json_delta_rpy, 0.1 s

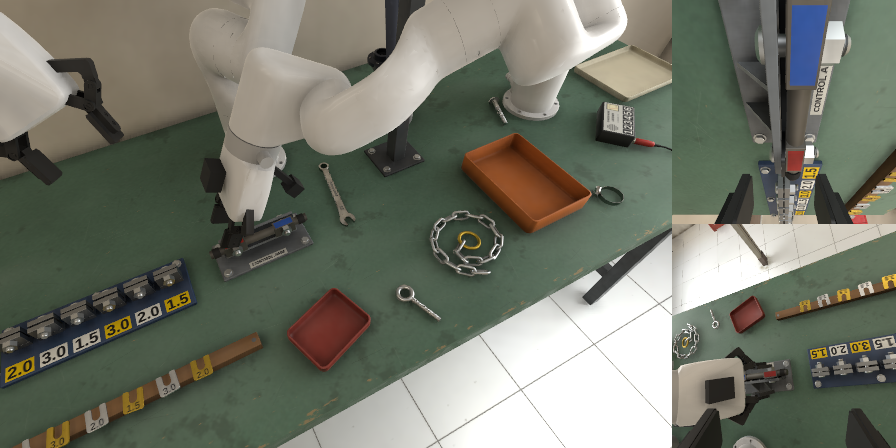R 291 -523 284, 38 36 -85, 5 -93 -36, 89. L 292 -395 93, 9 -46 -88, 98 20 0, 48. Camera 715 -305 591, -59 13 -79, 26 96 -4

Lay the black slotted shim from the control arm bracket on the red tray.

{"left": {"position": {"x": -0.1, "y": 0.1, "z": -1.9}, "rotation": {"roll": 0.1, "pitch": 0.1, "yaw": 0.1}, "grip": 0.17}}
